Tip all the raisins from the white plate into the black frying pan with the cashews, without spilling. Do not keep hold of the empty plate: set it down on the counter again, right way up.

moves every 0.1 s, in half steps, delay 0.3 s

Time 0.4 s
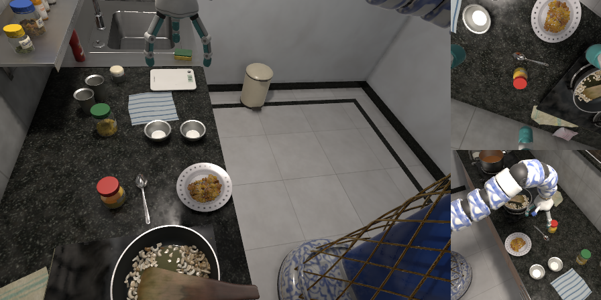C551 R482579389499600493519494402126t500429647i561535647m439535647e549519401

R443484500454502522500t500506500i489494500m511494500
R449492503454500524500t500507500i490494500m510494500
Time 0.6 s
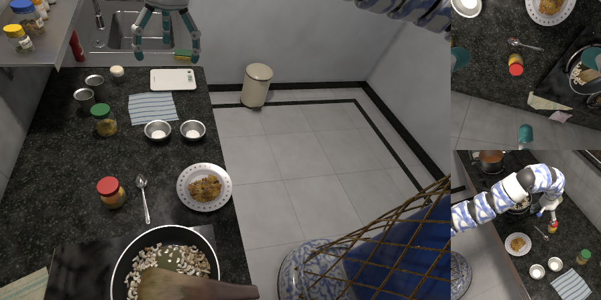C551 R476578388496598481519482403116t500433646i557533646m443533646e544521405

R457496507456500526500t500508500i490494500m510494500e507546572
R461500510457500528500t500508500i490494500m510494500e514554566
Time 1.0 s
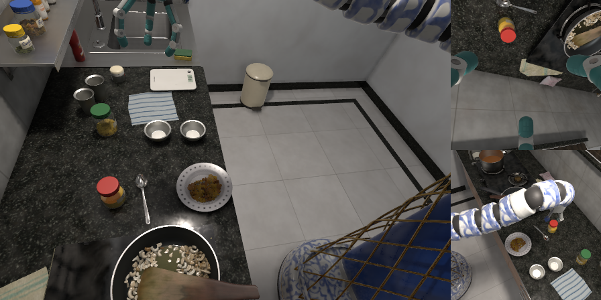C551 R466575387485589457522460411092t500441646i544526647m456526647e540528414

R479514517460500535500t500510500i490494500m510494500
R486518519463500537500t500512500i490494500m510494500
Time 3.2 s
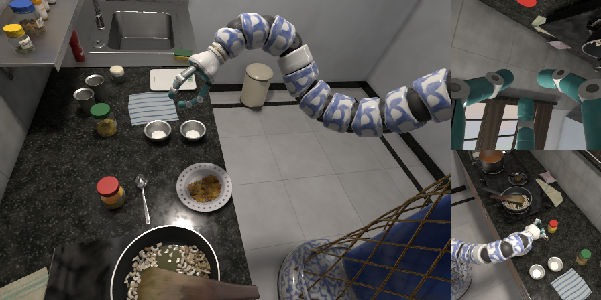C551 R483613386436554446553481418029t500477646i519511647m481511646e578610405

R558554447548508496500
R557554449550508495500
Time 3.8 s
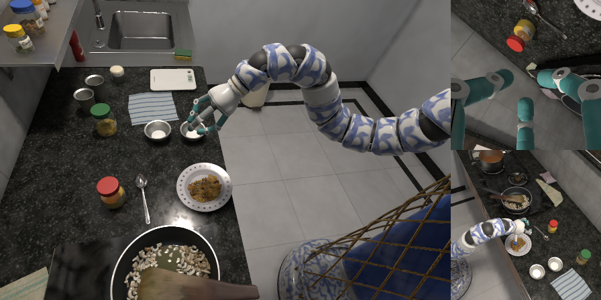C551 R497628375435572477546515413029t500477646i519511647m481511646e593618390

R555554451551504499500
R557556451551504499500
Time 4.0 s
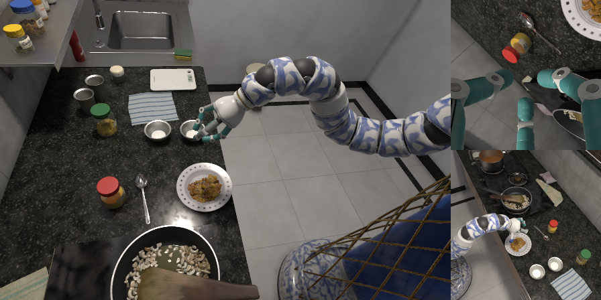C551 R501633371435575489545526414029t500477646i519511647m481511646e598619386

R555558453549502502500
R558562457550500504500
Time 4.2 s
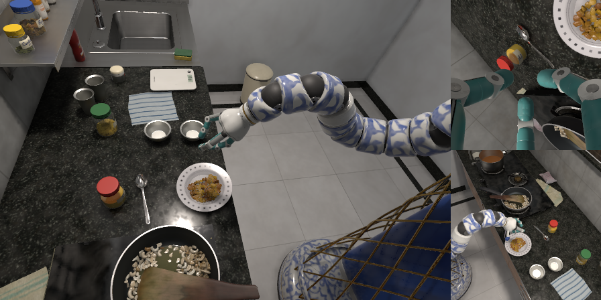C551 R505638368435576501543538418029t500477646i519511647m481511646e602621383

R559564461550496504500e541512483
R559564463548494504500e540514485
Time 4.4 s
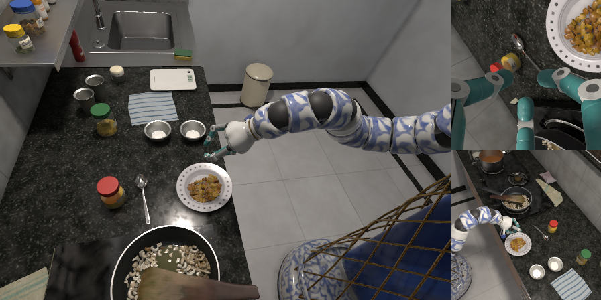C551 R509642364435575513542549424029t500477646i519511647m481511646e606621381

R563568468548490506500
R562570472547486508500
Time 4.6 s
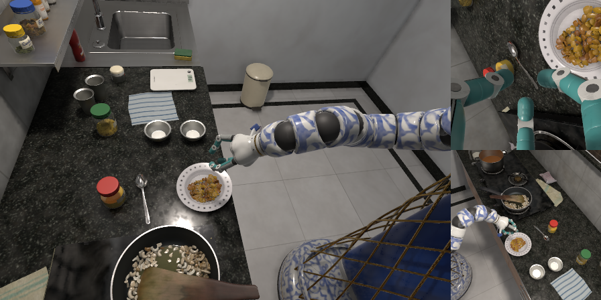C551 R514647361435572523542559431029t500477646i519511647m481511646e609622379

R565576480543480509500
R565578488539476512500
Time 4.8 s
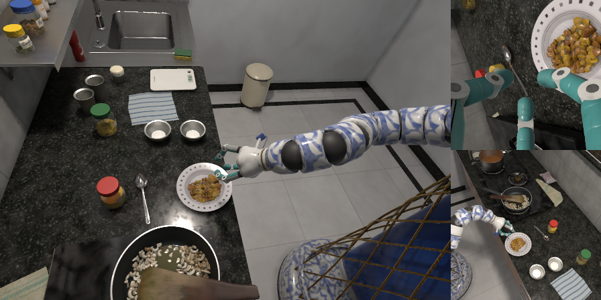C551 R518653359433568531542568440029t500477646i519511647m481511646e613623378

R567582498535470513500e570530542
R565580507532464514500e585538553
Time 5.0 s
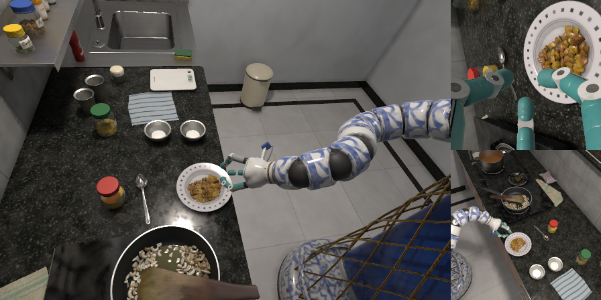C551 R523659357431562537543576451029t500477646i519511647m481511646e616624378

R565582519526460515500e591536571
R563580525519456514500
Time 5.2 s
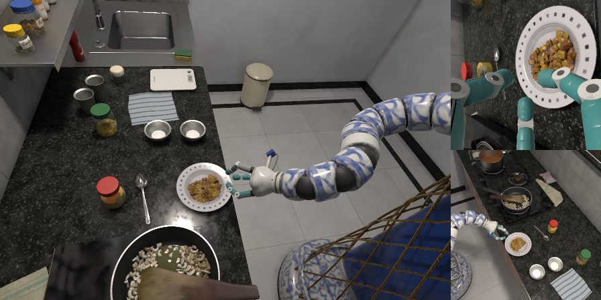C551 R528665356426555538543582463029t500477646i519511647m481511646e620626380

R548562522513464512500
R530538516507476505500
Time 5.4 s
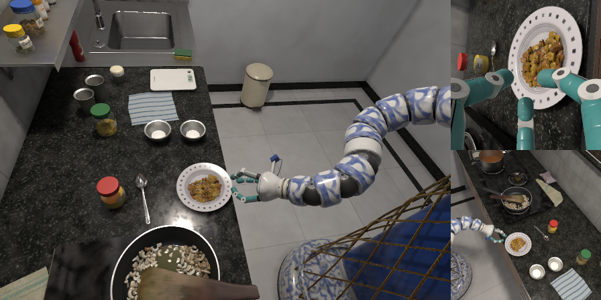C551 R533671357421549536543587475029t500477646i519511647m481511646e626628383

hold
R506504501
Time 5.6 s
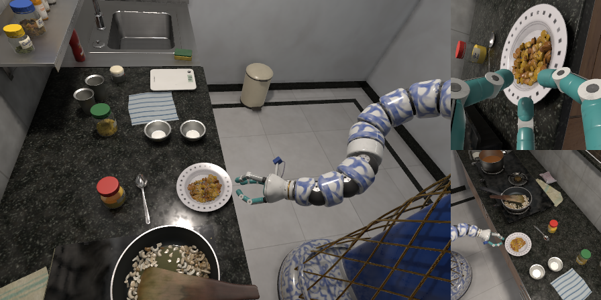C551 R537677358415544528541590484029t500477646i519511647m481511646e633631389

hold
hold
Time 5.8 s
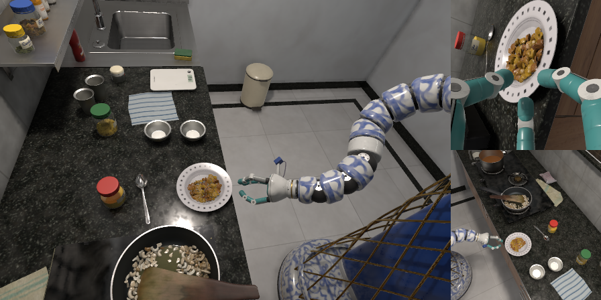C551 R539680360413542524541591489029t500477646i519511647m481511646e637631394

hold
hold
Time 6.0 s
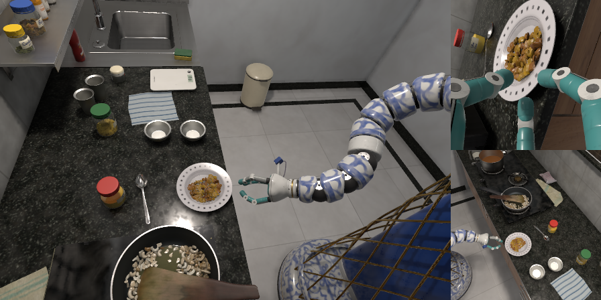C551 R540681360412542523541591489029t500477646i519511647m481511646e638631395

R502498498
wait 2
R498516492
R495534485500500498500
R492548481499500496500
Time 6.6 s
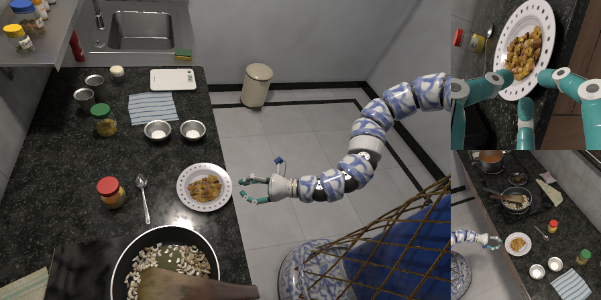C551 R540680360412542523541591489029t500477646i519511647m481511646e638631395

R486552483499500494500
R475548489499500494500
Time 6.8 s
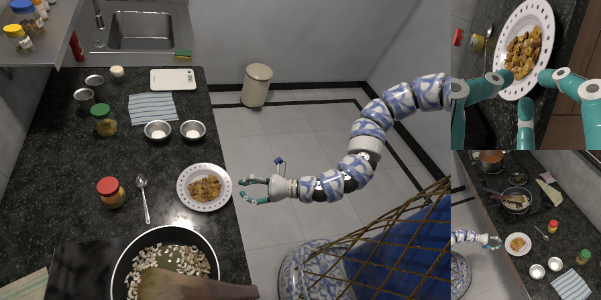C551 R540682359412542523541591489029t500477646i519511647m481511646e638631395

R466540495498500492500
R459524499
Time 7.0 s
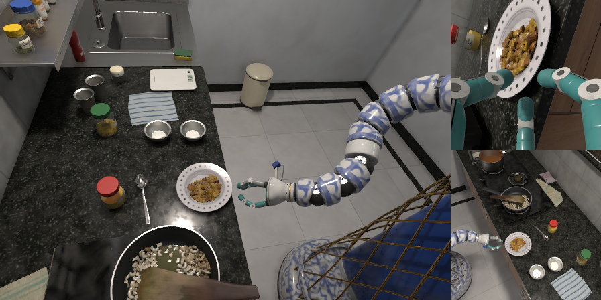C551 R539686358413543523542590489029t500477646i519511647m481511646e636634394

R458512505
R461504508
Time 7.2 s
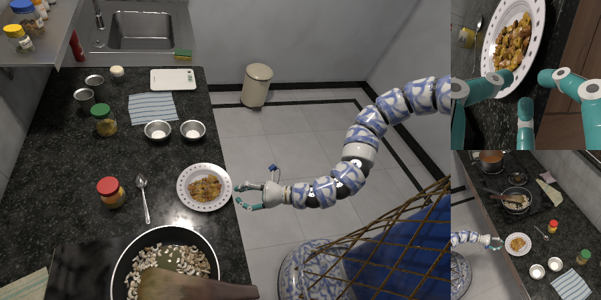C551 R537690357413545523543589489029t500477646i519511647m481511646e635636392

R467500507
R477500505
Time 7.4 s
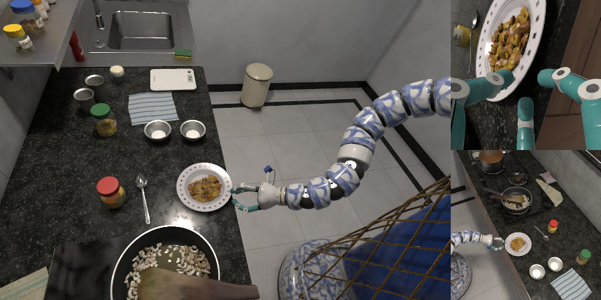C551 R534692357414546522545589488029t500477646i519511647m481511646e632637391

R484498501t500505500i495498500m504499500
R492496500500500502500
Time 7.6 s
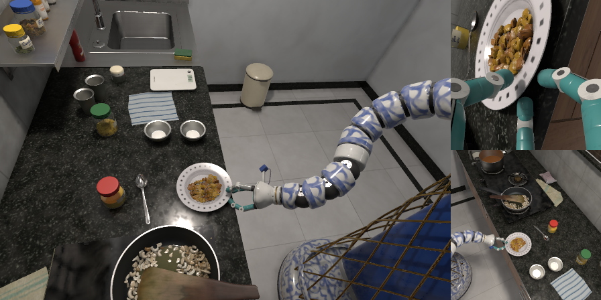C551 R530692358414547522545588488029t500477646i519511647m481510646e630637391

R498494498501500504500t500505500i495497500m504499500
R502494498502500510500t500505500i495497500m504498500
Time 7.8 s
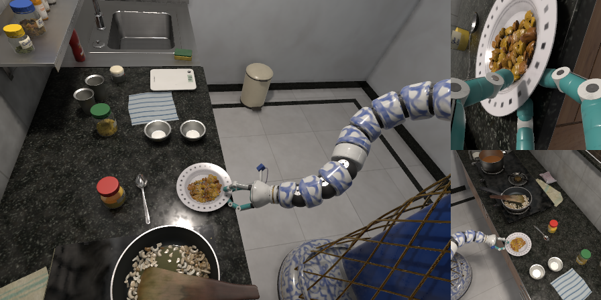C551 R528692359415547522545588488028t500477646i519511647m481510646e629637391

R502496498503500514500t500505500i500499499
R502498500506500517500t500505500m504497500
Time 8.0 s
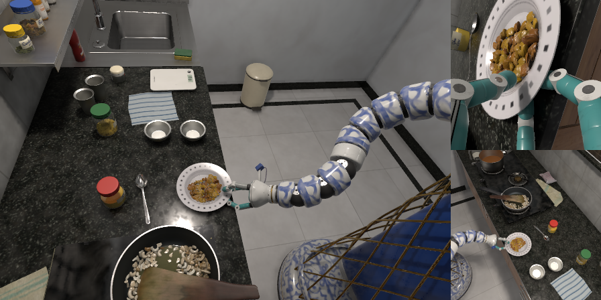C551 R527692359414546522545589488022t500481647i516510647m484510646e628637390

R502498498506500517500t500505500i502500500m504497500
R502500500506500517500t500505500m500499500
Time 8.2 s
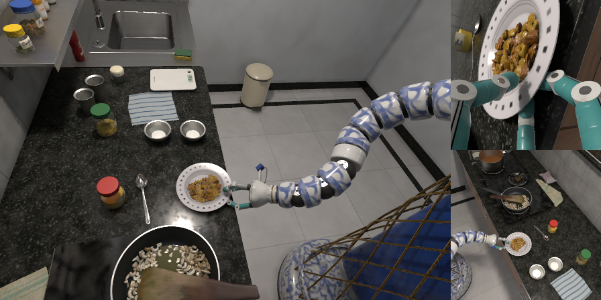C551 R527692359413544523543590489017t500484647i514508647m485509646e628637390

R502498498503500514500t500505500m499500500
R502496498502500510500t500505500
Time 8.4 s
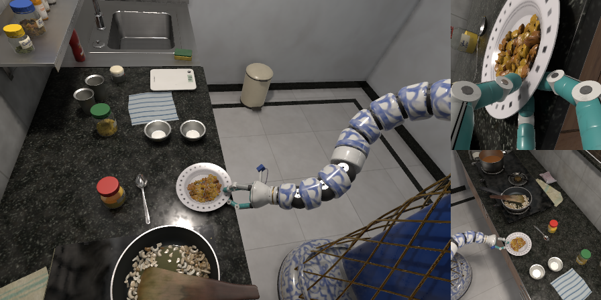C551 R527691359411540523539592490014t500487647i515508646m487508647e629639390

Rt500505500
Rt500506496i490495495m509494495
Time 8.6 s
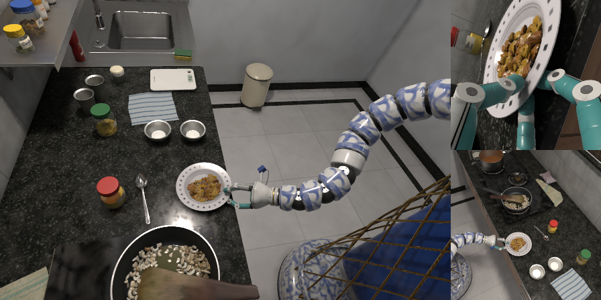C551 R527691359410535524534593491012t500490647i515508647m488507647e630641390

Rt500517488i475486483m524485483
Rt500526479i465479470m535478469
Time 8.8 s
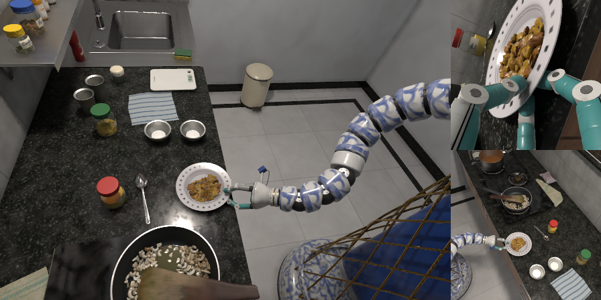C551 R527691359409533524532594492011t500492647i516509647m487508647e631642389

Rt500529477i470479472m531478469
R502498498500500502500t500529477i475480475m528478471
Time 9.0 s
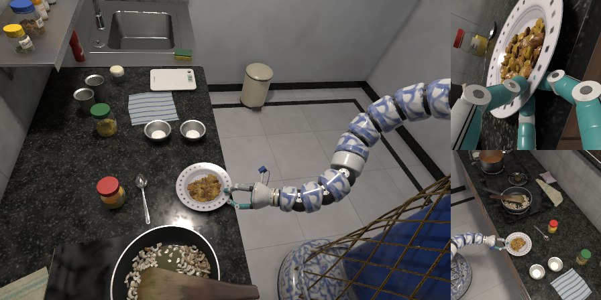C551 R527691359409533524532595492007t500494646i512508646m489508646e631642389

R502492500502500508500i472480472m527478472e509512496
R502484500505500515500t500528478m529479470
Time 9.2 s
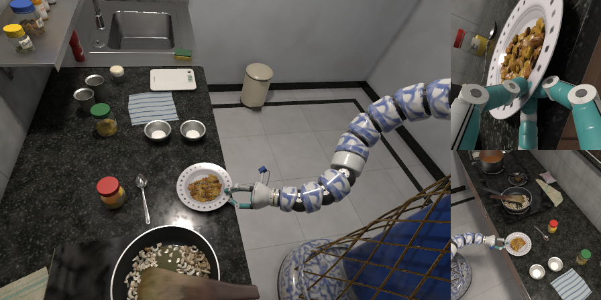C551 R527691359409533524531595492000t500494645i505507642m495507643e631642389

R502470498506500519500
R502462498506500519500i473480473
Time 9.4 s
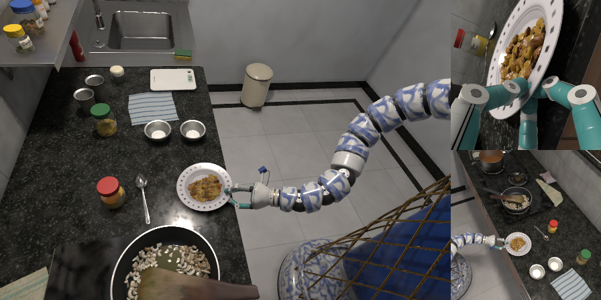C551 R527691359408532524531595492000t500494645i505507642m495507643e631642389

R502468500
R502480498502502510500
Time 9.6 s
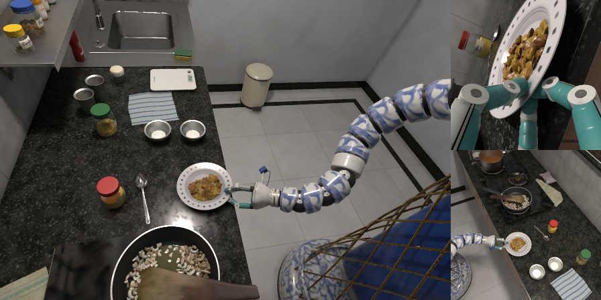C551 R527690359407528524527596493000t500494645i505507642m495507643e632644389

hold
hold
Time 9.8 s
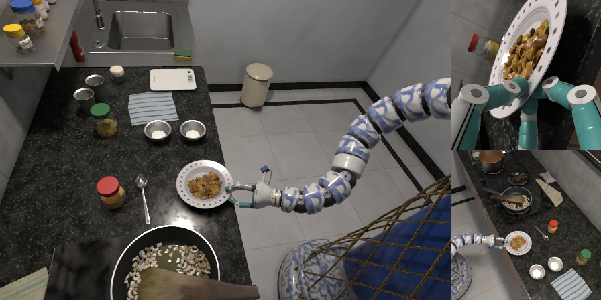C551 R527687359406524524523597494000t500494645i505507642m495507643e632644389

hold
hold
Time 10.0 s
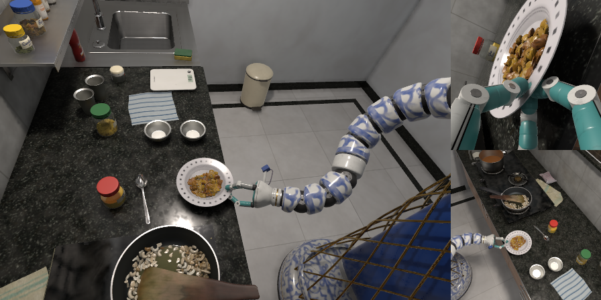C551 R527685359406521525521598495000t500494645i505507642m495507643e632644389

R502478500503498497500
R502456500505498495500
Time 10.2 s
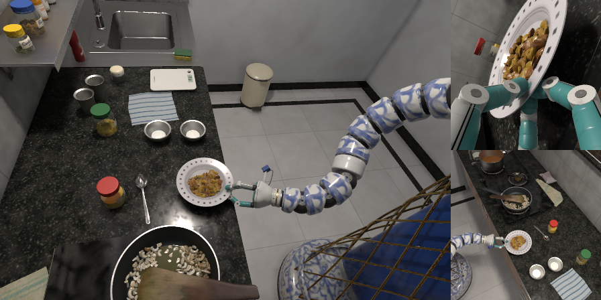C551 R527685359406521525520598494000t500494645i505507642m495507643e632644389

R500426498505496495500
R499404494503494497500
R497400495502492500500
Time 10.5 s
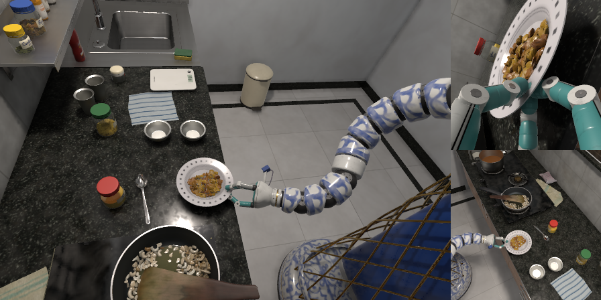C551 R527685359406521525520598495000t500494645i505507642m495507643e632644389

R496402493502490502500
R492408493502488502500
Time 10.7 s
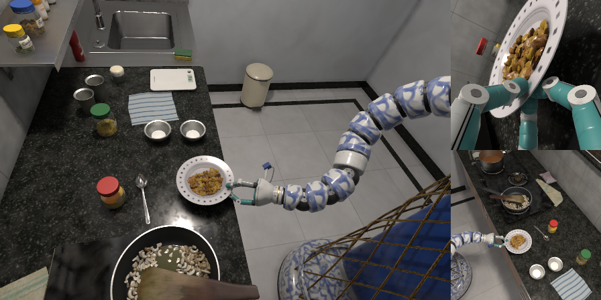C551 R527680359406523525523597496000t500494645i505507642m495507643e631640390

R489414488501486504500e507442523
R487418486501484504500e509450521
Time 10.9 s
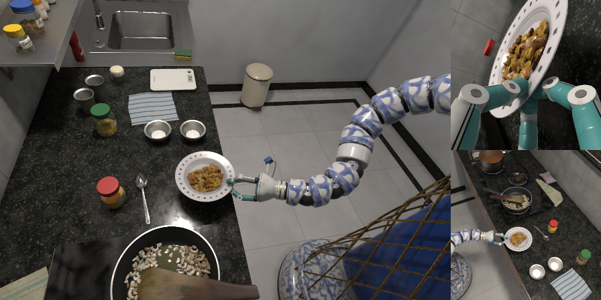C551 R527672358406524523524597497000t500494645i505507642m495507643e630634393

R482422481500482502500e514458517
R475422477500478502500e514468516
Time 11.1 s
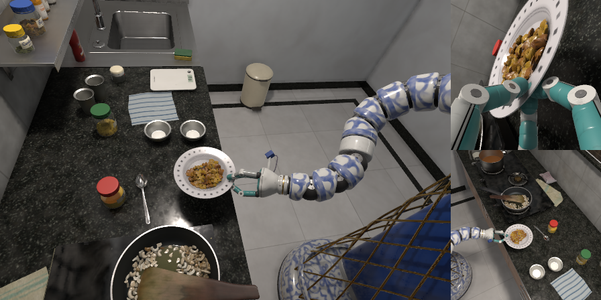C551 R526664357405524521524597498000t500494645i505507642m495507643e630628395

R465422471500474502500e513476514
R452426459501468504500e504492509
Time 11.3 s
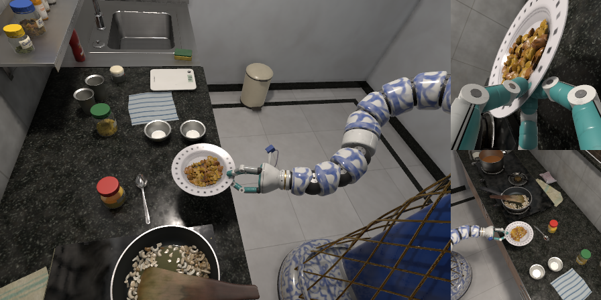C551 R525658356404524517524597499000t500494645i505507642m495507643e630624396

R442430447501464504500e488502503
R429442435499466504500e468522486
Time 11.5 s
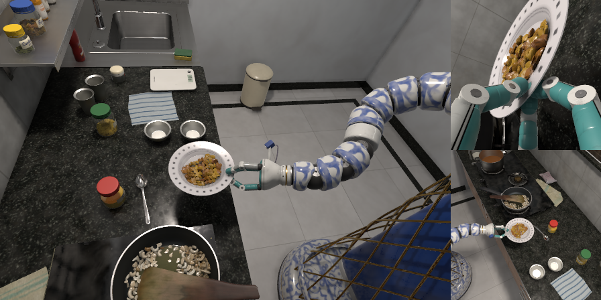C551 R523652355404524512524597500000t500494645i505507642m495507643e631621397

R421458429499468504500e453538471
R418476422499474504500e442546457
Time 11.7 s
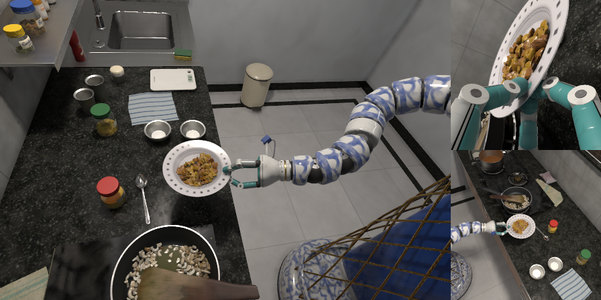C551 R520647352403525505525597502000t500494645i505508642m495507643e631619398

R416486416498478502500e428536450
R417500418500486502500e420528443
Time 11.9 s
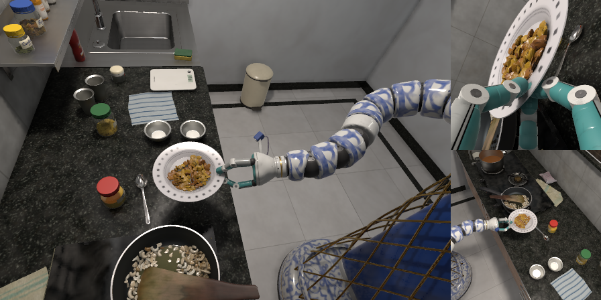C551 R515642347403524496524597505000t500495645i505507642m495507643e629619397

R421506419500490502500e420522440
R441508435e438516450
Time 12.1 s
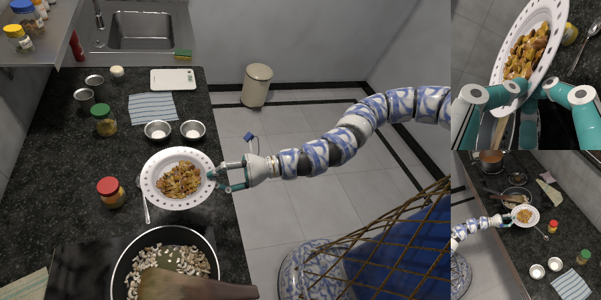C551 R508639341403523489523597506000t500494645i505508642m495507643e625623394

R469508462500498500500e467510468
Re486506484
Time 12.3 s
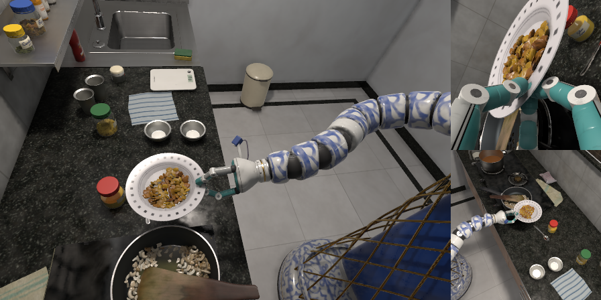C551 R501639335404523484522597507000t500494645i505508642m495507643e618625390

hold
hold
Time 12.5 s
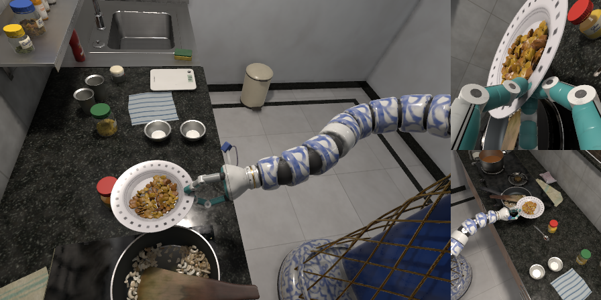C551 R495640329404522482521597508000t500495645i505507642m495507643e612626386

hold
hold
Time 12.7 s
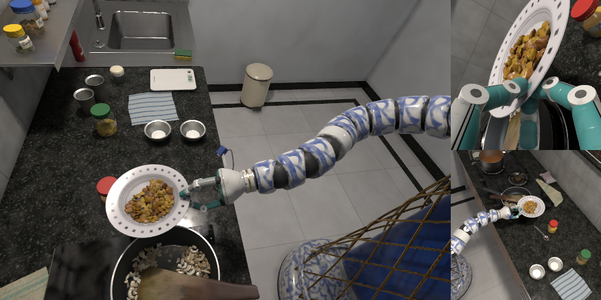C551 R493640327404523482522597508000t500495645i505508642m495507643e611627384

hold
hold
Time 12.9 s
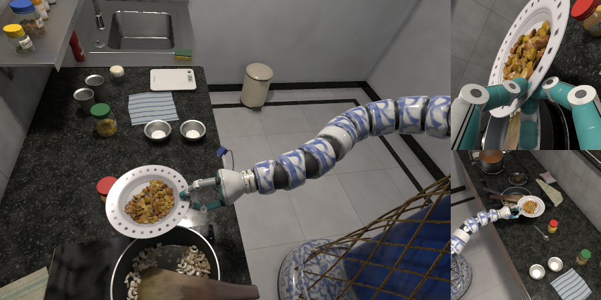C551 R493640327404523482522597508000t500495645i505508642m495507643e611627384

hold
R501498496507498505500
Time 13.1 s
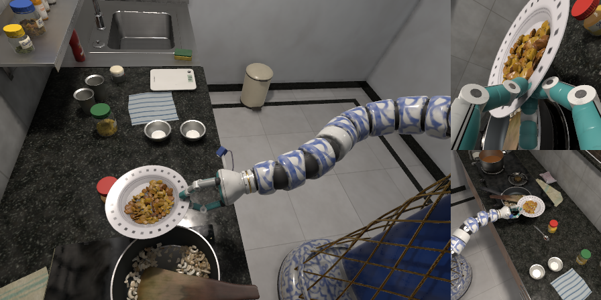C551 R493640327404523482522597508000t500494645i505508642m495507643e610627384

R501498494516498509500
R500500490523496511500
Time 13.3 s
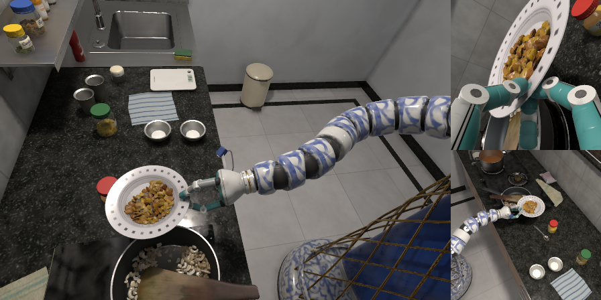C551 R493640327404523482522597508000t500494645i505508642m495507643e610627384

R502500489525496513500
R503502485532496516500
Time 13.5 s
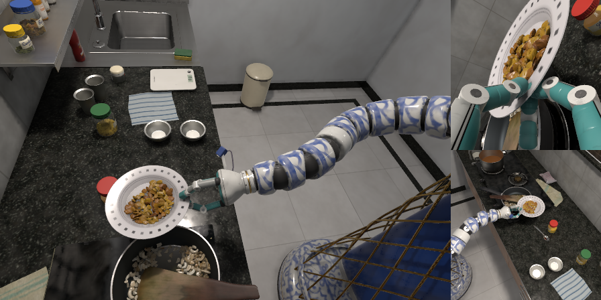C551 R493640327404523482522597508000t500494645i505508642m495507643e610627384

R504502481539496518500e497508488
R505500476543494519500e495508487
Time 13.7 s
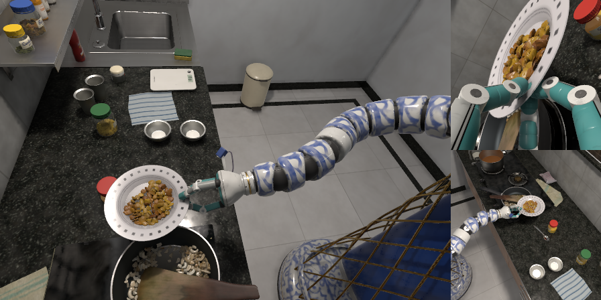C551 R493641326404521482519597514000t500495645i505508642m495507643e610627384

R506496472545494521500e495506487
R506494472543494521500e492502490
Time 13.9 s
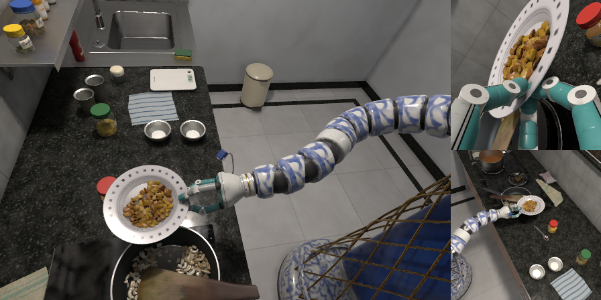C551 R493641325403519482515596522000t500495645i505508642m495507643e610627383

R508492472543494521500e490500490
R507488474539494520500e490498494
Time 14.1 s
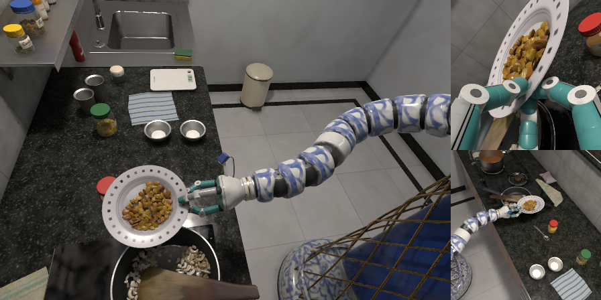C551 R493641324403516483510594533000t500495645i505508642m495507643e609628382

R505484476537494519500e494504491
R506480478534494517500e500510490
